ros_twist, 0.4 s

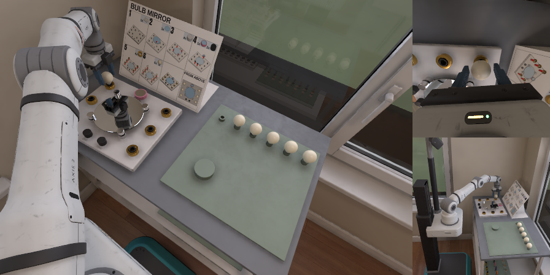R 564 565 78, 0 0 -100, 97 24 1, 57. Base. Camera 205 -106 671, 50 26 -82, 56 -82 8

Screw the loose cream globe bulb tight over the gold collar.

twist: {linear: {x: 0.000, y: 0.000, z: -0.001}, angular: {x: 0.01, y: 0.00, z: 2.06}}
gripper: {position: 0.057}
cmd_vel: {linear: {x: 0.000, y: 0.000}, angular: {z: 0.000}}
